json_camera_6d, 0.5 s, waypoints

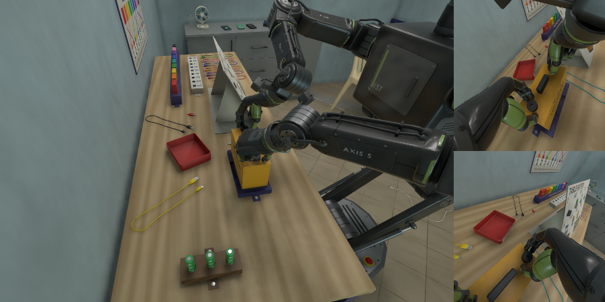R 60 -77 725, -24 83 51, -52 -55 65, 32, tips 15 23 124, 24 70 125, 6 71 126, -10 40 66, -21 39 60. L 82 13 622, 15 54 83, 86 34 -38, 32, tips 15 -23 124, 24 -70 125, 6 -70 125, -9 -40 66, -21 -39 59. Base. Camera 566, 0 -74 -67
{"right": {"position": [0.060, -0.077, 0.725], "rotation": [-0.821, 0.111, -0.561, -0.521, -0.550, 0.653], "gripper": 0.032, "thumb": [0.015, 0.023, 0.124], "index": [0.024, 0.070, 0.125], "middle": [0.006, 0.071, 0.126], "ring": [-0.010, 0.040, 0.066], "little": [-0.021, 0.039, 0.060]}, "left": {"position": [0.082, 0.013, 0.622], "rotation": [0.491, -0.769, 0.409, 0.858, 0.345, -0.381], "gripper": 0.032, "thumb": [0.015, -0.023, 0.124], "index": [0.024, -0.070, 0.125], "middle": [0.006, -0.070, 0.125], "ring": [-0.009, -0.040, 0.066], "little": [-0.021, -0.039, 0.059]}, "base": [0.000, 0.000, 0.000]}

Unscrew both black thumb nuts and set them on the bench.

{"right": {"position": [0.061, -0.078, 0.726], "rotation": [-0.841, 0.100, -0.532, -0.488, -0.564, 0.666], "gripper": 0.032, "thumb": [0.016, 0.023, 0.124], "index": [0.024, 0.070, 0.125], "middle": [0.007, 0.070, 0.126], "ring": [-0.010, 0.040, 0.066], "little": [-0.021, 0.039, 0.060]}, "left": {"position": [0.082, 0.013, 0.623], "rotation": [0.496, -0.767, 0.406, 0.855, 0.349, -0.384], "gripper": 0.032, "thumb": [0.015, -0.023, 0.124], "index": [0.023, -0.070, 0.125], "middle": [0.006, -0.071, 0.125], "ring": [-0.010, -0.040, 0.066], "little": [-0.021, -0.039, 0.059]}, "base": [0.000, 0.000, 0.000]}
